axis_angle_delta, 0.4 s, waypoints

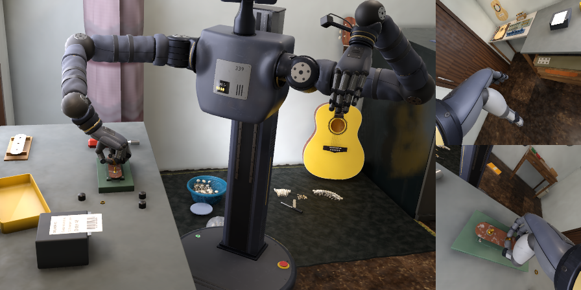R 469 -205 38, 0 0 -100, -56 83 0, 2, tips 17 34 107, 19 57 108, 7 45 63, -10 42 56, -22 41 51. L 375 410 345, 0 0 -100, -100 0 0, 96, tips 15 12 123, 21 -106 124, 4 -106 125, -13 -107 122, -28 -104 102. Camera 1607 669 740, -83 -39 -40, -45 89 6

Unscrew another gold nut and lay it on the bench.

right position: -0.2 -0.1 -0.1; rotation: -0.01 0.00 1.00 51.6; gripper: 0.0; thumb: 0.1 0.7 -0.3; index: 0.1 -0.6 -0.3; middle: 0.0 0.0 0.0; ring: 0.0 0.0 0.0; little: 0.1 -0.1 0.1
left position: 0.0 0.0 0.0; rotation: -0.16 0.22 0.96 0.1
